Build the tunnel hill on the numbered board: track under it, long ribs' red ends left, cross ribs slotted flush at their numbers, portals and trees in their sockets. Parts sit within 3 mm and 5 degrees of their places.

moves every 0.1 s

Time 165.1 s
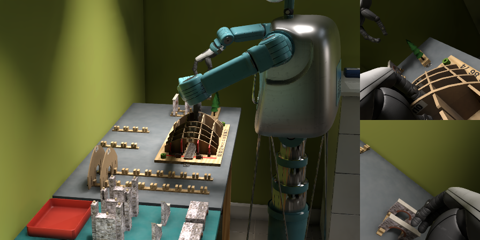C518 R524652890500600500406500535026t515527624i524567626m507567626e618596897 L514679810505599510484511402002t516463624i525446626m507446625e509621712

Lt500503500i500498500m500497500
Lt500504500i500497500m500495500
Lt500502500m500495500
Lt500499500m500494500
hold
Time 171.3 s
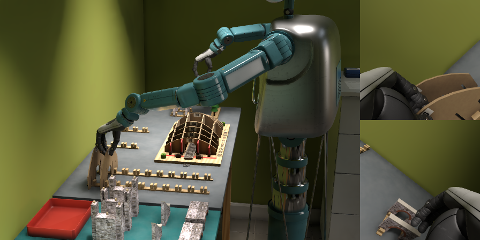C518 R524652890500600500406500535026t515527624i524567626m507567626e618596897 L431676704493600501598507482001t515463625i524446626m507446626e519608665

L500492500t501490496i499503498m499503497
L500484500
L500479501i499504499
L506476507500503500500
L516475518500509500500
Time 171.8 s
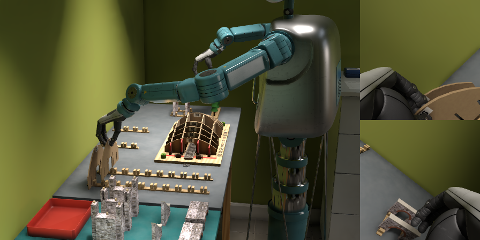C518 R524652890500600500406500535026t515527624i524567626m507567626e618596897 L433666706493600502597507479000t515461624i524446625m506446625e520605663

L525478528500514500500e506487489
L530484534500517499500
L532488537500518499500
L533490538500519500500
L533490537500519500500
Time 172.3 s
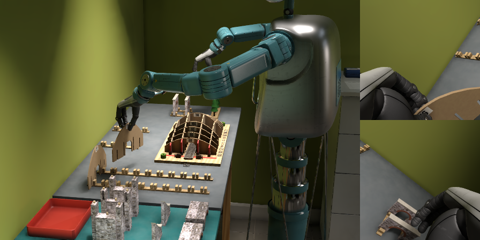C518 R524652890500600500406500535026t515527624i524567626m507567626e618596897 L449658724493600503586507449000t515461624i523446625m506446625e522600658

L534490538501519499500
L534489538501519499500
L533489538500519499500
L533490538500519500500
L533490538500519500500e492498508
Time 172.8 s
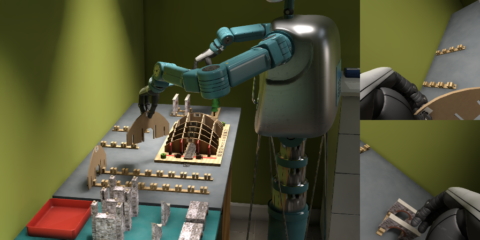C518 R524652890500600500406500535026t515527624i524567626m507567626e618596897 L468652744495600505563507423000t515461624i523446625m506446625e521600660

L533490538500519499500
L533489537500519499500
L533490537501519499500
L533491538501519500500
L533492538500518500500
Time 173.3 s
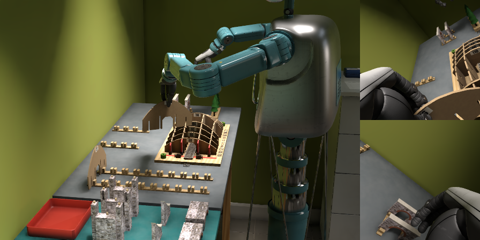C518 R524652890500600500406500535026t515527624i524567626m507567626e618596897 L486647764497600507533507406000t515461624i523446625m506446625e515601668

L533492538500518500500
L532492537500519500500e484500528
L533493537500519500500e484499530
L533494537500519500500
L533495537500518499500
